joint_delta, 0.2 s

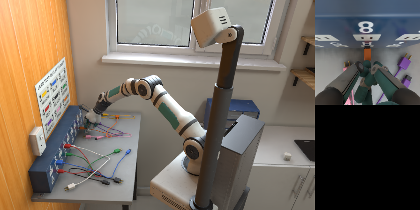R joints 6 55 70 39 36 73, 833 18 35, 43 33 -84, -18 -88 -44, 22, tips 0 24 109, -22 9 81, 14 20 146, 4 -8 129, -23 -8 147. Torso joints 672. Base. Camera -285 824 944, 51 -71 -48, -80 -60 5

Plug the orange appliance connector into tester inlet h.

R500500500499500500496t500504491i503498512m490486494r505496493l517506493 B500500500
